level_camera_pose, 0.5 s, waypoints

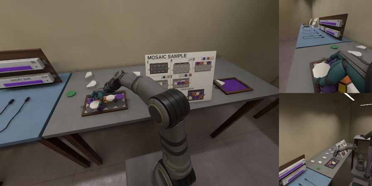R -248 439 368, -34 77 -55, -84 1 54, 33, tips 13 8 105, 13 70 106, 6 38 53. Base. Head -12 44. Camera 1345, 0 69 72, 100 0 0
R438610342466577445416501554033t500500500i500500500m500500500 B500500500 E500500

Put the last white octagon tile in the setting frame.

R428613343465577446416500554018t501512499i501488499
